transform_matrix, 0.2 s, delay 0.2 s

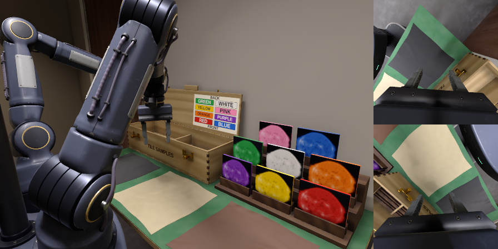R 394 13 163, 0 0 -100, -84 55 0, 66. L 389 303 171, 0 0 -100, 84 55 -1, 66. Base. Camera -38 -610 412, 66 71 -25, 73 -68 -3
right matrix: -0.549 -0.836 -0.003 0.394 -0.836 0.549 0.001 0.013 0.001 0.003 -1.000 0.163; gripper: 0.066
left matrix: -0.550 0.835 -0.004 0.389 0.835 0.550 -0.004 0.303 -0.001 -0.005 -1.000 0.171; gripper: 0.066
base: 0.000 0.000 0.000

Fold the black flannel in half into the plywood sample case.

right matrix: -0.341 -0.940 -0.001 0.376 -0.940 0.341 0.000 0.062 0.000 0.001 -1.000 0.135; gripper: 0.058
left matrix: -0.348 0.938 -0.002 0.374 0.938 0.347 -0.005 0.314 -0.004 -0.004 -1.000 0.137; gripper: 0.058
